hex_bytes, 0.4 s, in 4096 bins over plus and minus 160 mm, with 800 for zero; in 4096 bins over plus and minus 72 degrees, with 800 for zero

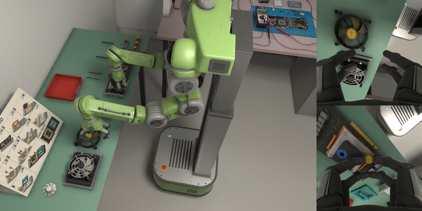R -235 1253 1019, -5 100 -4, 59 0 -81, 14, tips 19 -15 131, 18 15 131, -18 6 130, -18 -6 130. L -300 1180 659, 0 100 0, 100 0 6, 61, tips 18 38 141, 18 -38 140, -18 -39 140, -18 39 140. Base. Camera 1295, 0 82 58, 100 0 0

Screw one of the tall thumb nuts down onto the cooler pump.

85675780586A804D80FFF80080E8028007E67F58007E67F480081B7F380080080080080080083A800800800800800800800800800800800800800800800
